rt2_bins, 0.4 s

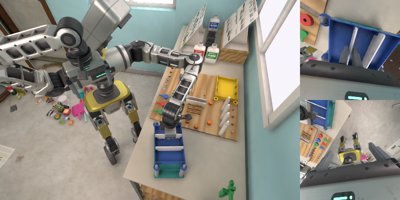R 281 -74 499, 0 0 -100, 0 -100 0, 110. L 451 147 170, 0 0 -100, 85 -53 0, 14. Base. Camera 737 -102 929, -54 30 -78, 52 85 -4

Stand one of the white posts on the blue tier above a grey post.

0 128 128 128 128 128 128 0 129 137 171 128 128 128 177 128 128 128
